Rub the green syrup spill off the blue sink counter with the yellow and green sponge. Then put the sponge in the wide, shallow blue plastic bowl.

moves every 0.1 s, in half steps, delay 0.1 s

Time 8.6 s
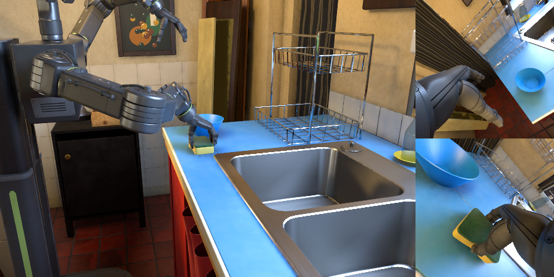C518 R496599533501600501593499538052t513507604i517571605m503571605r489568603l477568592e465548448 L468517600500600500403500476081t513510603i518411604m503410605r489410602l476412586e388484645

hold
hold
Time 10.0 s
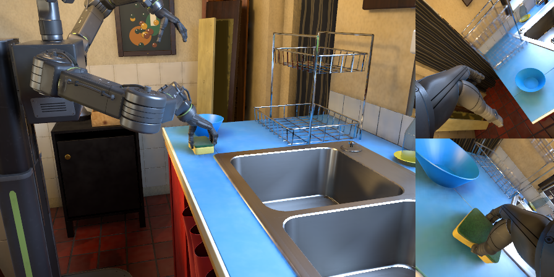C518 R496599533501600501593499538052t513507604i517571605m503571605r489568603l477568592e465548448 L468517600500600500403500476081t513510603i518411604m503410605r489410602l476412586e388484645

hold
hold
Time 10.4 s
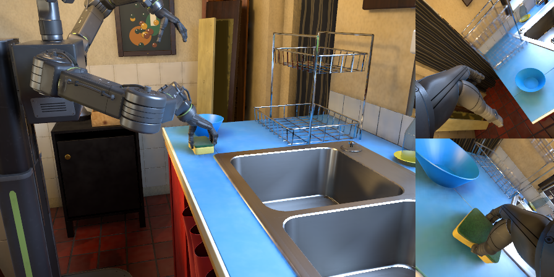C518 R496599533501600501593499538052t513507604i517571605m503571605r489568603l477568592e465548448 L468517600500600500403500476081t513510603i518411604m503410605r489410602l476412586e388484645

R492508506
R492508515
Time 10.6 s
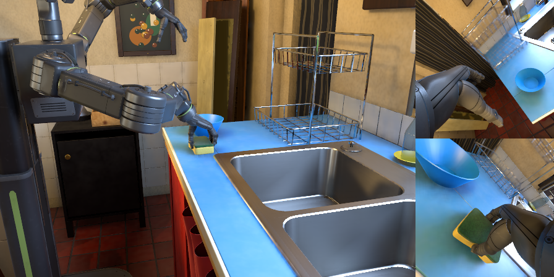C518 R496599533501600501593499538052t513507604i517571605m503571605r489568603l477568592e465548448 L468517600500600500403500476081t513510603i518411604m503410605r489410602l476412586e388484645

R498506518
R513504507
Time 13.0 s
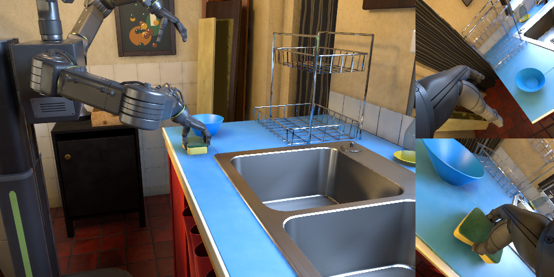C518 R491599533501600501593499538048t513509605i517569605m503570606r490567603l477567591e465546447 L467517600500600500403500476081t513510603i518411604m503410605r489410602l476412586e388484645

R539502499
R540500462
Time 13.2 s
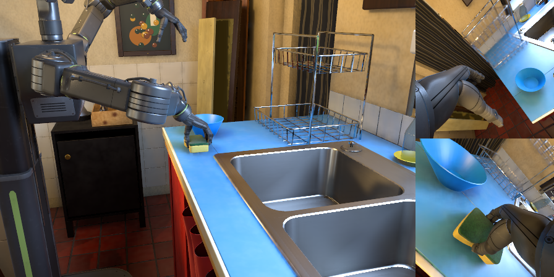C518 R493600537500600500593499538049t513508605i517569605m503569606r490566602l477567591e468544452 L467517601500600500403500476081t513510603i518411604m503410605r489410602l476412586e388484645

R538498435 L499498496
R533480422
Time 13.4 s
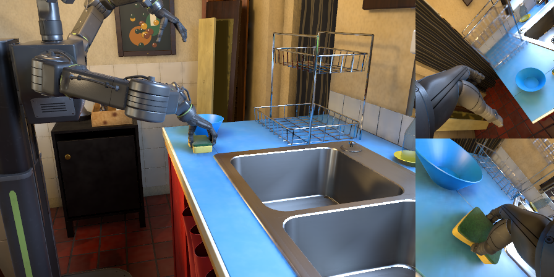C518 R497599533500600501592499538049t514508605i517569605m503569606r489566602l477567591e466543448 L467517601500600500403500476081t513510603i518411604m503410605r489410602l476412586e388484645

R531462415
R531444415
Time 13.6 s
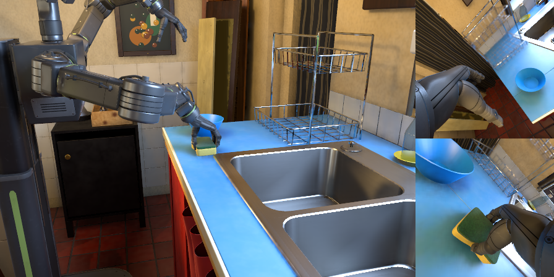C518 R499598528500600501592500538049t514508605i517569605m503570606r489566602l477567591e465542446 L468517600500600500403500476081t513510603i518411604m503410605r489410602l476412586e388484645

R530438417
R527448428r500498500
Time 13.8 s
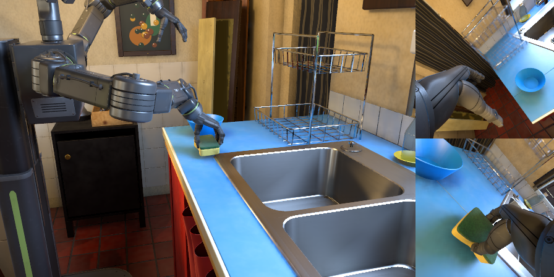C518 R502594521500600501592499538049t514508605i517569605m503570606r489566602l477566591e461540440 L468517600500600500403500476081t513510603i518411604m503410605r489410602l476412586e388484645

R522460443
R512476466 L498500501
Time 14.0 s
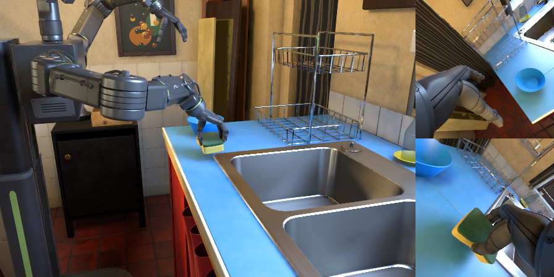C518 R504589515500600501593499538049t514508605i517569605m503570606r489566602l477566591e458537435 L468517600500600500403500476081t513510603i518411604m503410605r489410602l476412586e388484645

hold
hold
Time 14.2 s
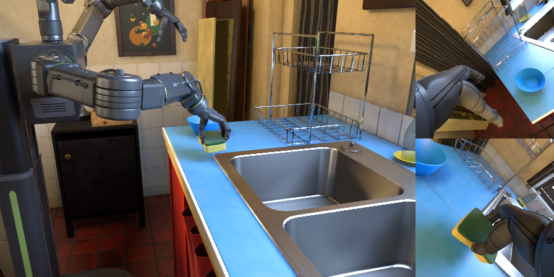C518 R506588512500600501593499538049t514508605i517569605m503570606r489566602l477566591e456536433 L468517600500600500403500476081t513510603i518411604m503410605r489410602l476412586e388484645

R498498500498500500500
hold
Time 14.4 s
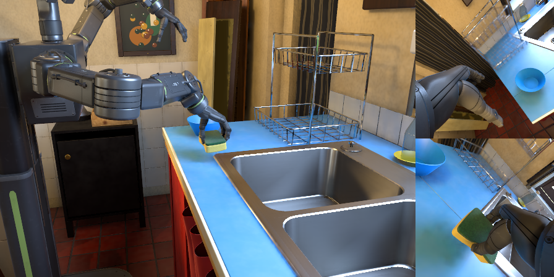C518 R506587512500600501593499538049t514508605i517569605m503570606r489566602l477566591e455536432 L468517600500600500403500476081t513510603i518411604m503410605r489410602l476412586e388484645

hold
hold
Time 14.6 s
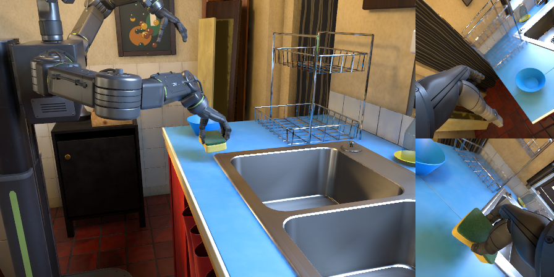C518 R506587512500600500593500538049t514508605i517569605m503570606r489566602l477566591e455536432 L468517600500600500403500476081t513510603i518411604m503410605r489410602l476412586e388484645

hold
hold
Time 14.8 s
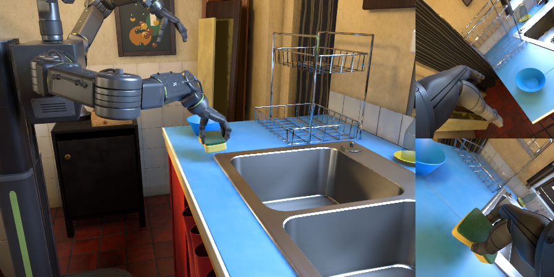C518 R506587512500600500593500538049t514508605i517569605m503570606r489566602l477566591e455536433 L468517600500600500403500476081t513510603i518411604m503410605r489410602l476412586e388484645

R499500498
hold
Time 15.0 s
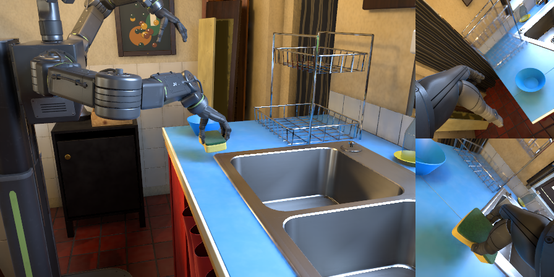C518 R506587512500600500593500538049t514508605i517569605m503570606r489566602l477566591e455536433 L468517600500600500403500476081t513510603i518411604m503410605r489410602l476412586e388484645

hold
hold
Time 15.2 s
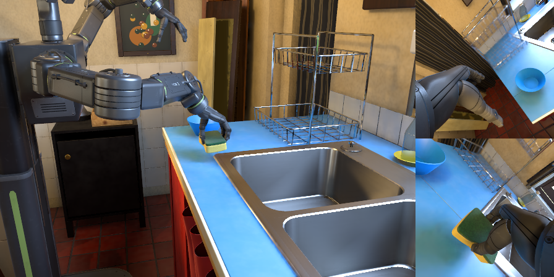C518 R506587512500600500593500538049t514508605i517569605m503570606r489566602l477566591e455536432 L468517600500600500403500476081t513510603i518411604m503410605r489410602l476412586e388484645

hold
R495492521
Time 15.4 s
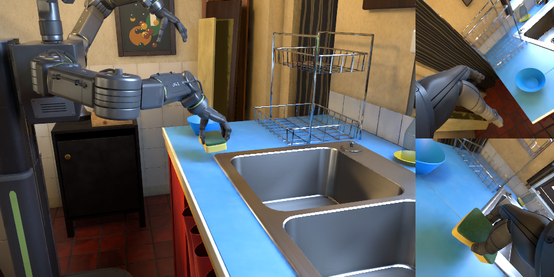C518 R506588511500600500593500538049t514508605i517569605m503570606r489566602l477566591e455536432 L468517600500600500403500476081t513510603i518411604m503410605r489410602l476412586e388484645

R493482546500498500500
R489470580500494500500
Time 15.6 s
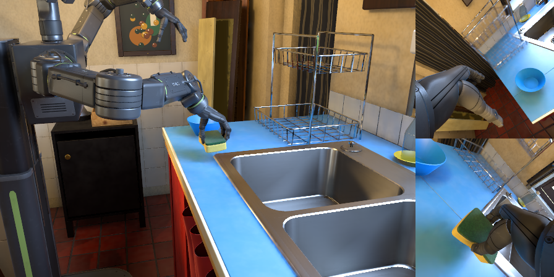C518 R506587513500600500592500538049t514508605i517569605m503570606r489566602l477566591e456536433 L468517600500600500403500476081t513510603i518411604m503410605r489410602l476412586e388484645

R487460608500490500500
R484456626500488500500e566480594
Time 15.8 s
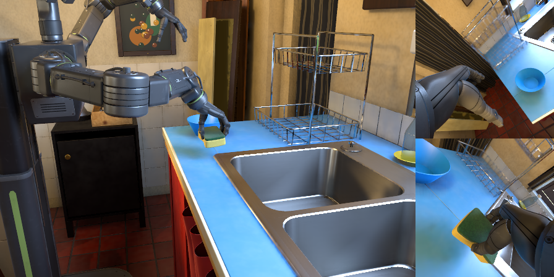C518 R505585520500600500592500540049t514508605i517569605m503570606r489566602l477566591e459536436 L468517600500600500403500476081t513510603i518411604m503410605r489410602l476412586e388484645

R483454634500488500500e564476604
R482462637500488500500e559460617
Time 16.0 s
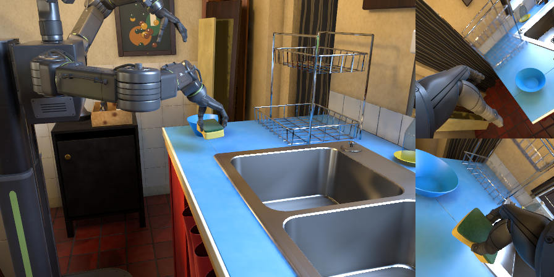C518 R504581530500600500590500543049t514508605i517569605m503570606r489566602l477566591e464535444 L468517600500600500403500476081t513510603i518411604m503410605r489410602l476412586e388484645

R481472639500488500500e551464621
R481484641500488498500e544478628
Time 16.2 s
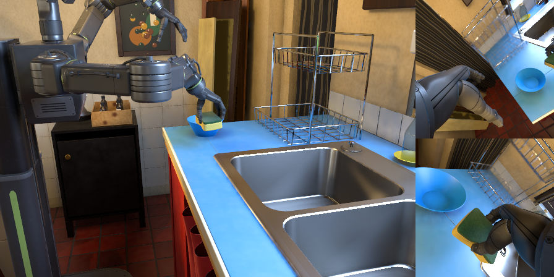C518 R503578541500600500589500546049t514508605i517569605m503570606r489566602l477566591e469532453 L468517600500600500403500476081t513510603i518411604m503410605r489410602l476412586e388484645

R481492641502488499500e534492625
R483498634502488499500e525502621
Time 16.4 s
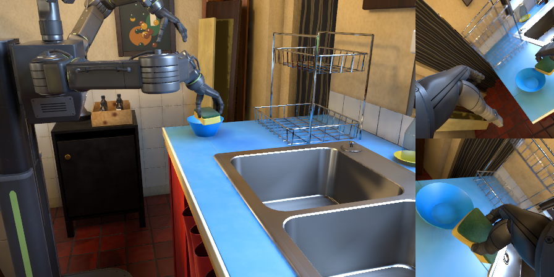C518 R501577553500600499587500549049t514508605i517569605m503570606r489566602l477566591e473529463 L468517600500600500403500476081t513510603i518411604m503410605r489410602l476412586e388484645

R483502621502488500500e515504608
R486502593502488500500e508502588
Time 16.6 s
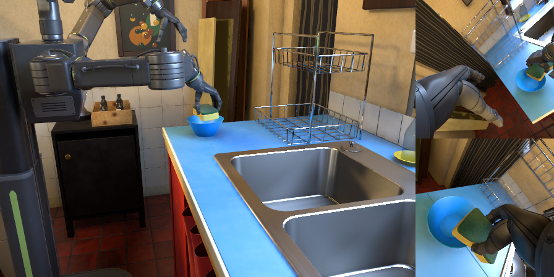C518 R500577564500600500586500552049t514508605i517569605m503570606r489566602l477566591e475529474 L468517601500600500403500476081t513510603i518411604m503410605r489410602l476412586e388484645

R491500566502488499500e503500558
R495500538e501504531
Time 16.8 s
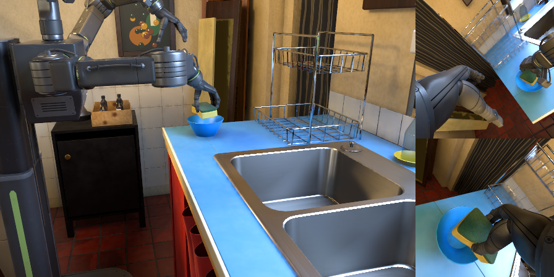C518 R499577572499600500584501555049t514508605i517569605m503570606r489566602l477566591e476529482 L468517601500600500403500476081t513510603i518411604m503410605r489410602l476412586e388484645

R496498518
R497498505500498500500
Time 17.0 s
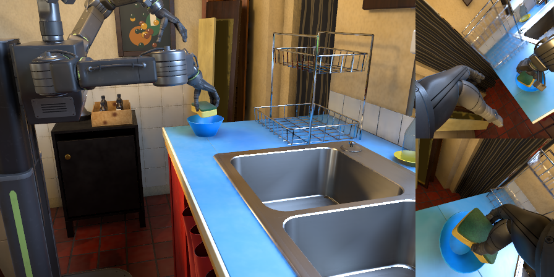C518 R498577575500600500582500557049t514508605i517569605m503570606r489566602l477566591e476529485 L467517601500600500403500476081t513510603i518411604m503410605r489410602l476412586e388484645

hold
hold
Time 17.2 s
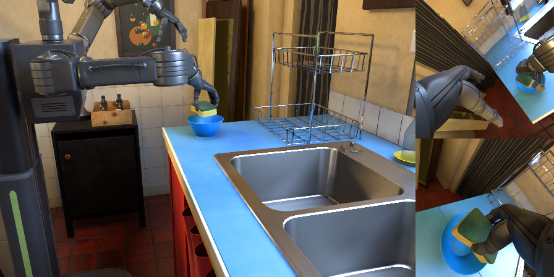C518 R498577576500600500582500557049t514508605i517569605m503570606r489566602l477566591e476529486 L467517600500600500403500476081t513510603i518411604m503410605r489410602l476412586e388484645

hold
hold
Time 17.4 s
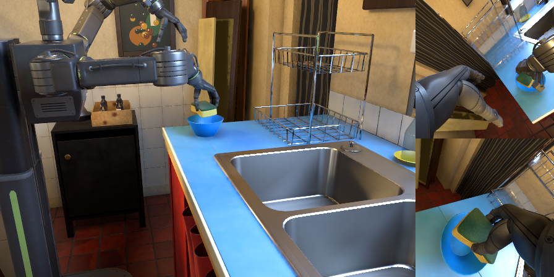C518 R498577576500600500582500557049t514508605i517569605m503570606r489566602l477566591e476529486 L468517601500600500403500476081t513510603i518411604m503410605r489410602l476412586e388484645

hold
hold
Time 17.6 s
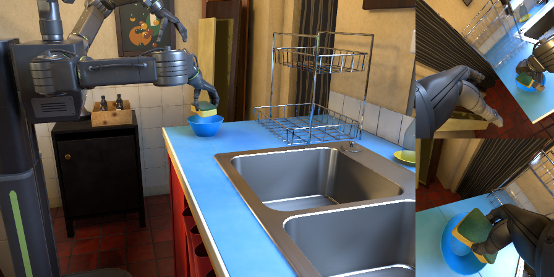C518 R498577576500600500582500557049t514508605i517569605m503570606r489566602l477566591e476529486 L468517601500600500403500476081t513510603i518411604m503410605r489410602l476412586e388484645

R499498496
hold
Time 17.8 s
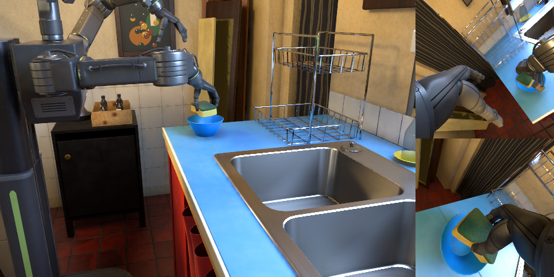C518 R498577576500600500582500557049t514508605i517569605m503570606r489566602l477566591e476529486 L468517601500600500403500476081t513510603i518411604m503410605r489410602l476412586e388484645

hold
hold
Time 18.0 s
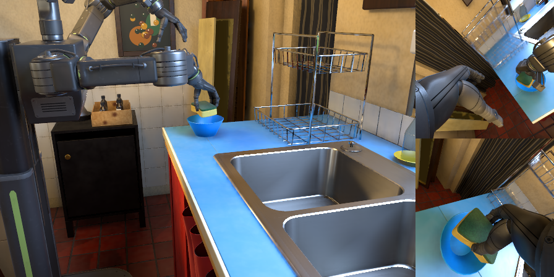C518 R498577576500600500582500557049t514508605i517569605m503570606r489566602l477566591e476529486 L468517601500600500403500476081t513510603i518411604m503410605r489410602l476412586e388484645

R500514498
R502530499
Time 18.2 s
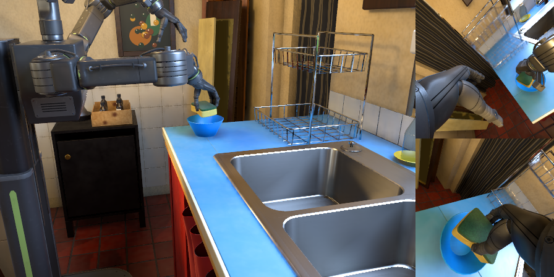C518 R498577576500600500582500557049t514508605i517569605m503570606r489566602l477566591e476529486 L468517601500600500403500476081t513510603i518411604m503410605r489410602l476412586e388484645

R502546499
R500552498
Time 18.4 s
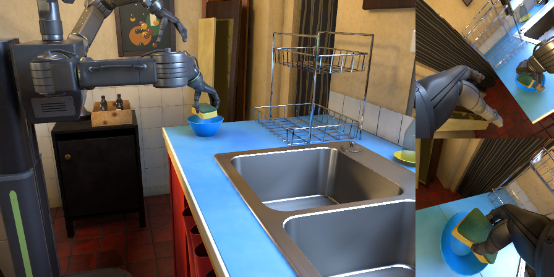C518 R499580576500600500582500557049t514508605i517569605m503570606r489566602l477566591e476530486 L467517601500600500403500476081t513510603i518411604m503410605r489410602l476412586e388484645

R499552498
R499548498
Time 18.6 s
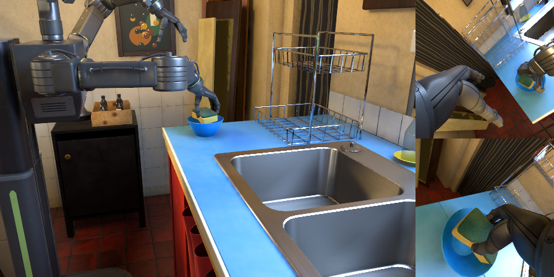C518 R499584576500600500582500557049t514508605i517569605m503570606r489566602l477566591e476533486 L468517601500600500403500476081t513510603i518411604m503410605r489410602l476412586e388484645

R496540499
R497530497
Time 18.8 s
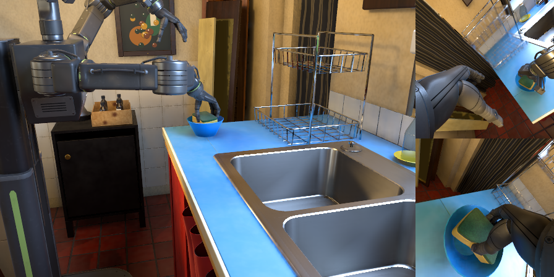C518 R499588576500600500582500557049t514508605i517569605m503570606r489566602l477566591e476535487 L468517601500600500403500476081t513510603i518411604m503410605r489410602l476412586e388484645

R499518498
R499508498
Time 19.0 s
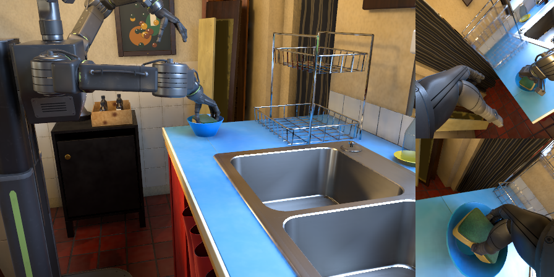C518 R499591576500600500582500557049t514508605i517569605m503570606r489566602l477566591e476537487 L468517601500600500403500476081t513510603i518411604m503410605r489410602l476412586e388484645

hold
hold
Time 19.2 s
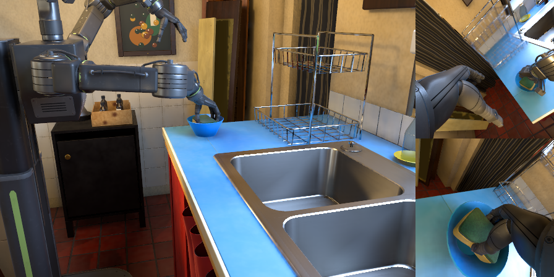C518 R499592576500600500582500557049t514508605i517569605m503570606r489566602l477566591e476538487 L467517601500600500403500476081t513510603i518411604m503410605r489410602l476412586e388484645

hold
Rt499505500i500499500r500499500l500501500
